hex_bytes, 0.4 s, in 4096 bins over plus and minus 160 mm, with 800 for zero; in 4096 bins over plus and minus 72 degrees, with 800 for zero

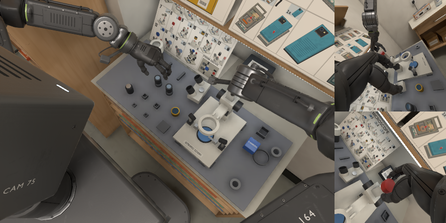R 185 633 375, 0 100 1, 39 -1 92, 42, tips 13 12 104, 20 66 106, 6 66 106, -9 34 53, -19 33 48. L -64 614 415, 24 97 -10, -91 26 34, 59, tips 13 -3 104, 20 -75 106, 5 -75 105, -8 -34 55, -17 -33 50. Base. Camera 883, -4 91 42, 100 5 0

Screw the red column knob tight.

80481B7F780E7F74837A08008008008008008008008008008017FD80E80C7FC807800800800800800800435800800800800800800800800800800800800800800800800800800
